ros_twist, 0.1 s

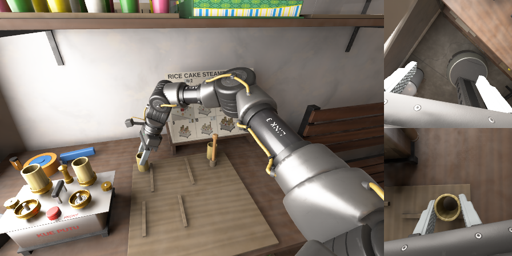R 675 -187 74, 8 43 -90, 98 -18 0, 40. L 361 395 281, 0 0 -100, 10 -99 0, 110. Base. Head -34 32. Camera 125 -51 541, 70 -48 -53, -56 -83 0

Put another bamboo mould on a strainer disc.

right_twist: {linear: {x: -0.055, y: 0.102, z: 0.171}, angular: {x: 0.00, y: -0.01, z: -0.17}}
right_gripper: {position: 0.001}
left_twist: {linear: {x: 0.000, y: 0.000, z: 0.000}, angular: {x: 0.00, y: 0.00, z: 0.00}}
left_gripper: {position: 0.110}
cmd_vel: {linear: {x: 0.000, y: 0.000}, angular: {z: 0.00}}
head: {pan: 0.00, tilt: 0.00}
